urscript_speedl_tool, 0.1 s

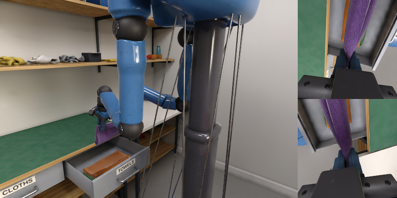R -134 425 1123, -18 97 16, -76 -24 61, 13. L -272 424 957, -18 97 15, 75 24 -61, 12. Base. Camera 1383, 0 25 97, 100 -1 0

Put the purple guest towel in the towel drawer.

speedl(in_tool([0.000, 0.000, 0.000, 0.00, 0.00, 0.00]), a=5) # right
rq_move(236) # right
speedl(in_tool([0.000, 0.000, 0.000, 0.00, 0.00, 0.00]), a=5) # left
rq_move(236) # left
set_base([-0.010, 0.118, -0.01])
